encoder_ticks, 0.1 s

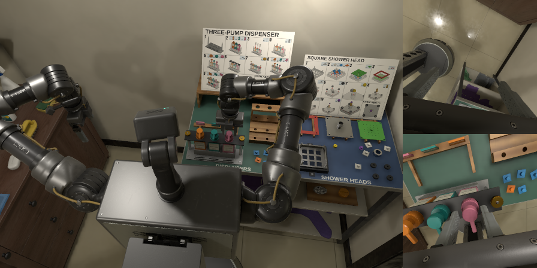R joints 108 17 -113 107 -68 11 1, 497 -132 1024, 0 0 -100, -5 -100 0, 40. L joints 149 60 -132 127 -84 28 -113, 381 420 1166, 0 0 -100, 99 16 0, 110. Torso joints 798. Base. Camera -260 -150 2057, 58 11 -81, 11 -99 -6
3277,2244,760,3260,1271,2178,2061,40,3745,2732,543,3498,1096,2362,767,110,798,0,0,2048

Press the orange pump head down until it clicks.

3310,2236,780,3260,1254,2215,2055,46,3746,2733,543,3499,1095,2361,766,110,798,0,0,2048
